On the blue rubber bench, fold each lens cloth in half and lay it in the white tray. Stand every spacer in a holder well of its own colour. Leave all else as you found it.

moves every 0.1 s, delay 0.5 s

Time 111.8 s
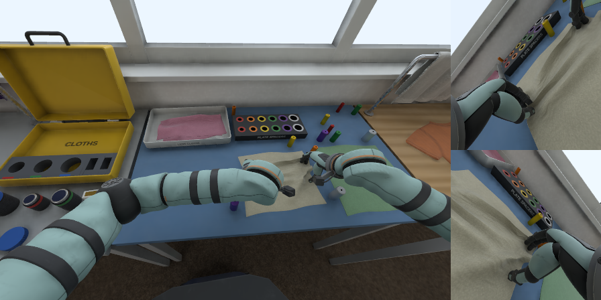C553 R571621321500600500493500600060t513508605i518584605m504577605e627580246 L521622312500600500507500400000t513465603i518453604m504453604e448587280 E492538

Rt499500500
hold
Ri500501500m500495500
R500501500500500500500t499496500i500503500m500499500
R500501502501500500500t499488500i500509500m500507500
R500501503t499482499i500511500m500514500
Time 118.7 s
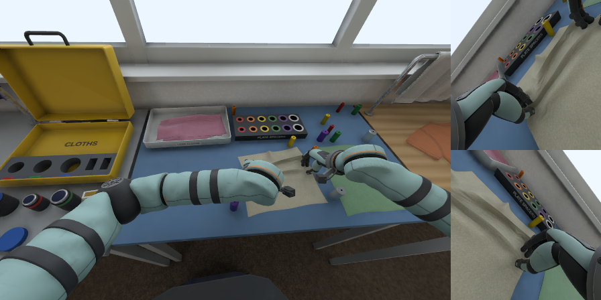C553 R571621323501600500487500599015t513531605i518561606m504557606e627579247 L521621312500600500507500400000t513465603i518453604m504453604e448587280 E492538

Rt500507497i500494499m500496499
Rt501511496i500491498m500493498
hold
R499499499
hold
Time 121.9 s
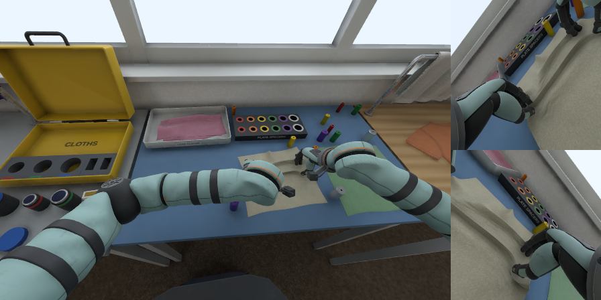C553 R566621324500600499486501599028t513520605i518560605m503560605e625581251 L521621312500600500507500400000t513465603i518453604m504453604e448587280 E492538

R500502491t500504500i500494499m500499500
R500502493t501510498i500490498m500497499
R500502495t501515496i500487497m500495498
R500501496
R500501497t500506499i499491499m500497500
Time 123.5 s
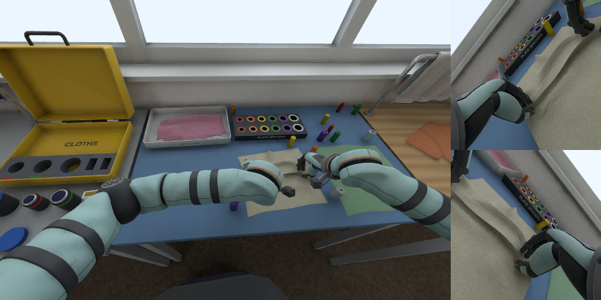C553 R567621320500600499486501599016t513528603i518558605m503555605e627579248 L521621312500600500507500400000t513465603i518453604m504453604e448587280 E492538

Ri500501500
hold
Rt500498500m500501500
R499494499501500500500t500497500i500502500m500502500
R498490500501499500500e499500502
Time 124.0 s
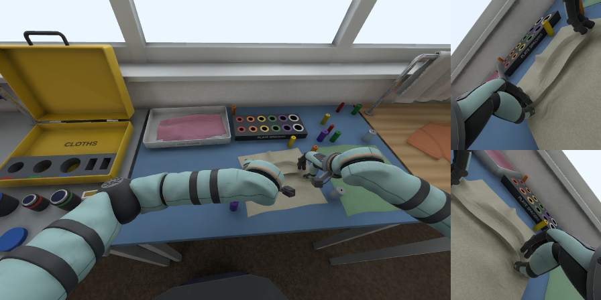C553 R567620319500600499486501599019t513525604i518559605m503555605e627578248 L521621312500600500507500400000t513465603i518453604m504453604e448587279 E492538

R496490500
R494491500501499500500
R492494500501498500500
R491498500
R492502499500499500500
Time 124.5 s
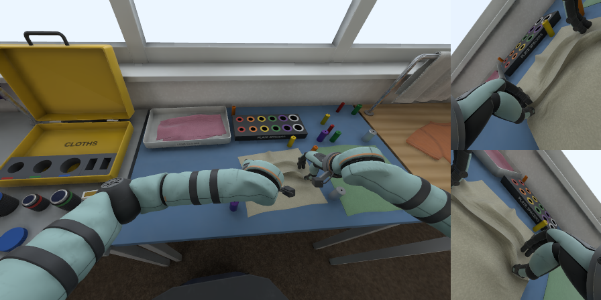C553 R567619319500600499485501599029t513519605i518560605m503560605e627578248 L521621312500600500507500400000t513465603i518453604m504453604e448587279 E492538

R494505499
R497507499
R499507499
R500506499
R500504499
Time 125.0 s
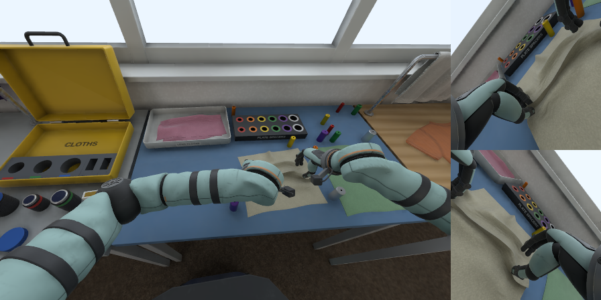C553 R563617320500600500483500599032t513517605i518561605m503561605e626579251 L521622312500600500507500400000t513465603i518453604m504453604e448587280 E492538

R499502499
hold
Rt499500499
hold
Rm500501500
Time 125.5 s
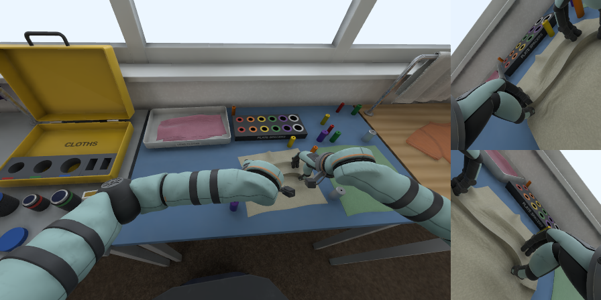C553 R562621320500600500482500598032t513517605i518561605m503561605e625582250 L521622312500600500507500400000t513465603i518453604m504453604e448587280 E492538

R498498499
R497497498t499500500
R494497498501500500500
R492498497
R493499497
R495500498t501500500
hold
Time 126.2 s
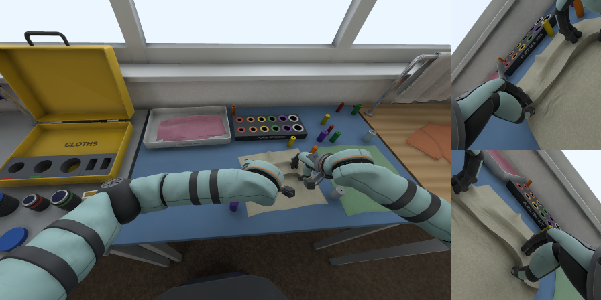C553 R562621320500600500482500598032t513517604i518561605m503562605e624582251 L521622312500600500507500400000t513465603i518453604m504453604e448587280 E492538

hold
Rt500501500i500498500m500498500
Rt500504500i500495500m500495500
hold
Ri500495500m500495500
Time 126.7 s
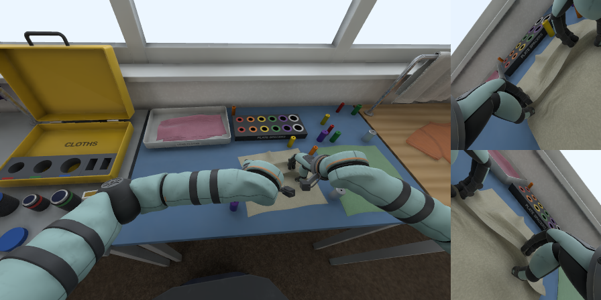C553 R559621319500600501482499598033t512517604i518561605m503562605e623584252 L521622312500600500507500400000t513465603i518453604m504453604e448587280 E492538

Rt500503501i500495500m500495500
Rt500503501i500494500m500495500
Rt500504501i500494500m500495500
Rt500506500i500493500m500495500
Rt500507500i500493500m500495500
Rt500508499i500493499m500495500
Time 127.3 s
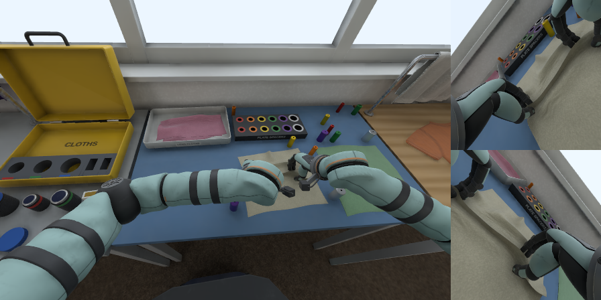C553 R559621319500600501482499598025t513520604i518558606m503556605e623584252 L521622312500600500507500400000t513465603i518453604m504453604e448587280 E492538

Rt500504499i500492499m500495500
Ri500493500m500494500
Ri500495500m500494500
Ri500494499m500494499
Rt500503499i500497499m500498499
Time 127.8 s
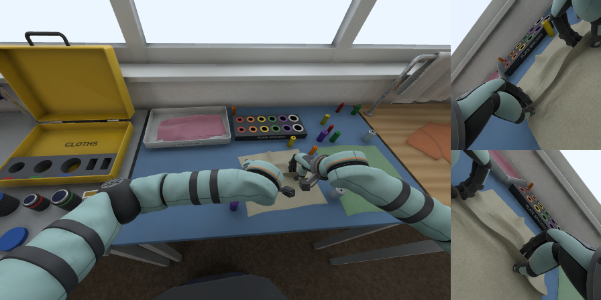C553 R559621319500600501482499598014t512523606i518549606m503549605e623584252 L521622312500600500507500400000t513465603i518453604m504453604e448587280 E492538

Rt501508498i499496498m500497498
Rt501513497i499495498m501496498
hold
hold
Rm500495498
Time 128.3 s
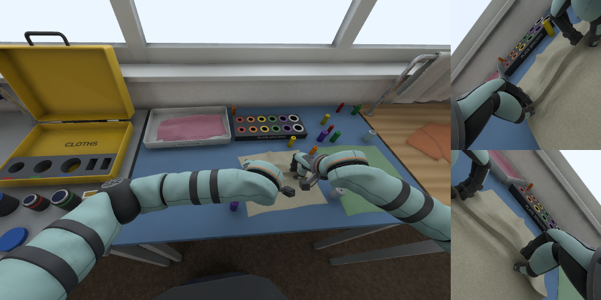C553 R559621319500600501482499598007t512524605i518541605m503544606e623584252 L521622312500600500507500400000t513465603i518453604m504453604e448587280 E492538

Ri500497499
Rt501512497
R499498499 L499497499
R499496499 L499495499
R500494499i499496498m500495498 L499493499
R500491499 L499491499
R499488499 L499488499500499500500
R499487499i499494498 L499487499
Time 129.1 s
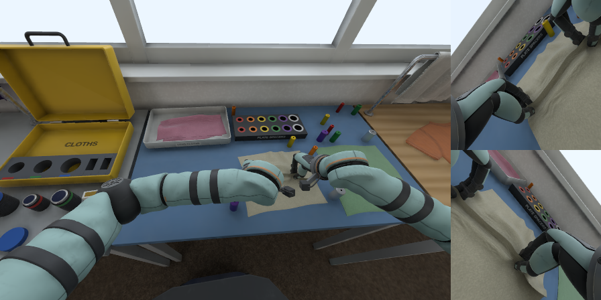C553 R559621319500600501482499598002t512527605i518539604m503543606e623584252 L521621312500600500507500400000t513465603i518453604m504453604e448587280 E492538

R500485499m501497499 L499485499
R500483499500501500500 L499484499500499500500
R499482499t501510497 L499483499e501487507
R499482498t501511497 L499482499500499500500e499478511
R499482499 L499481500e499475512
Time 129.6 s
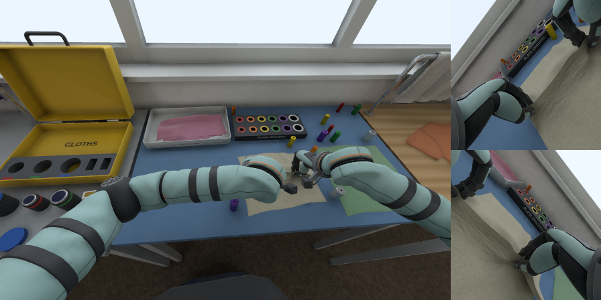C553 R559617319500600501482499598000t512528604i518541605m503541605e624581253 L520617312500600500508500400000t513465603i518453604m504453604e449586280 E492538

R499482499 L499481500500499500500e499474511
R500481499500501500500 L498482500e499473511
R500481499 L498481500500499500500e499472509
R499482498 L498481500e500477506
R499481498 L499481499500499500500e500478505
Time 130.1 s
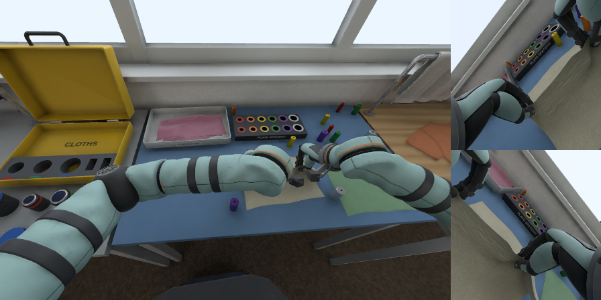C553 R559608319500600501483499599000t513528605i519540605m504541605e626575256 L520608312500600500509500400000t513465603i518453604m504453604e449577284 E492538

R499483499500501500500 L499483499e500479505
R499484499 L499484500500499500500e500482503
R500486499 L499487500e501487502
R499489499 L499489500500499500500
R499491499 L499491499
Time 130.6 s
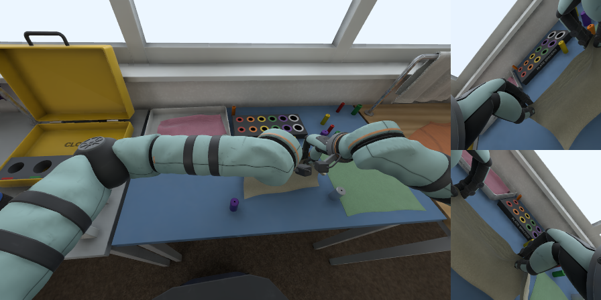C553 R559598319500600501484499599000t513528605i519540605m504541605e627567258 L520598312500600500511500401000t513465603i518453604m504453604e448563289 E492538

R499493499 L499492499
R499495499
hold
hold
hold
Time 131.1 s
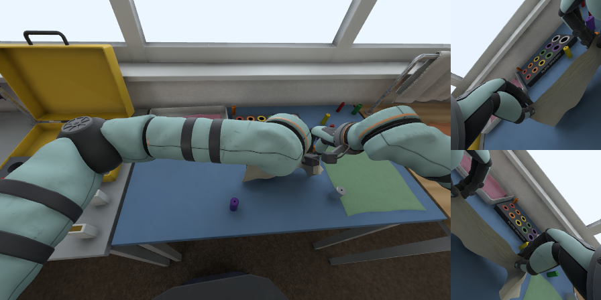C553 R559592319500600501485499599000t513528605i519540605m504541605e627562260 L520592313500600500513500401000t513465603i518453604m504453604e448555290 E492538

hold
hold
hold
hold
hold
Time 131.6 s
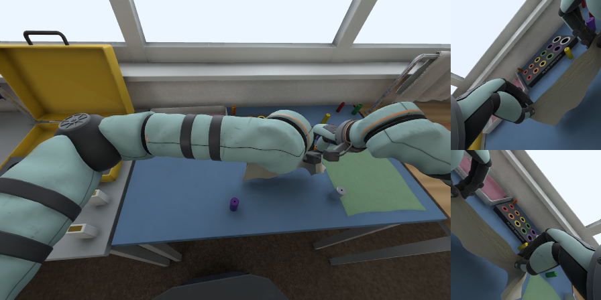C553 R559591319500600501485499599000t513528605i519540605m504541605e627561260 L520591313500600500513500401000t513465603i518453604m504453604e448554290 E492538

hold
hold
hold
hold
hold
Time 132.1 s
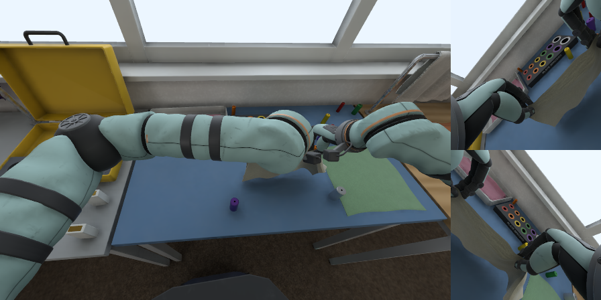C553 R559591319500600501485499599000t513528605i519540605m504541605e627561260 L520591313500600500513500401000t513465603i518453604m504453604e448554290 E492538

hold
hold
hold
hold
hold
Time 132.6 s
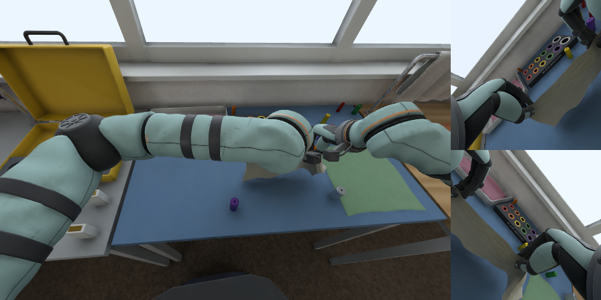C553 R559591319500600501485499599000t513528605i519540605m504541605e627561260 L520591313500600500513500401000t513465603i518453604m504453604e448554290 E492538

hold
R497498499 L496497499
R493496499500499499500 L492496500
R490495499500498499500 L489496500
R488495500500498500500 L487495501
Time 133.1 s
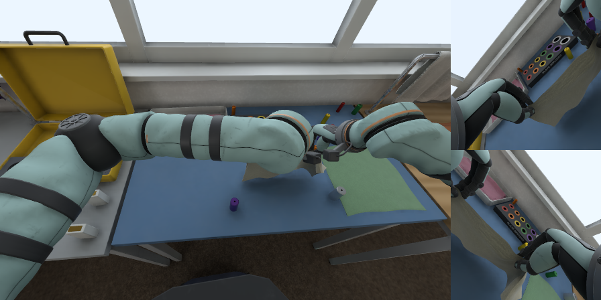C553 R559591319500600501485499599000t513528605i519540605m504541605e627561260 L520591313500600500513500401000t513465603i518453604m504453604e448554290 E492538

R485495501500498500500 L485494501
R483494501500497500500 L483495502500501500500
R481494502500496500500e487510519 L481495503
R478495503500496500500 L478495504
R475496504500496500500 L475496505e477508497
